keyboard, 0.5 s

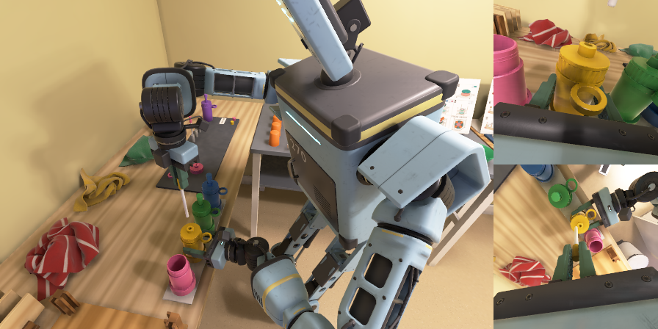R -164 416 462, 0 100 0, 83 0 -56, 11. L -161 647 446, -93 17 31, 32 1 95, 58. Base. Camera 718, 0 61 79, 100 -1 0

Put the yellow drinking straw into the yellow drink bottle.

R> d3 f28 s11 q4 x3 L> x10
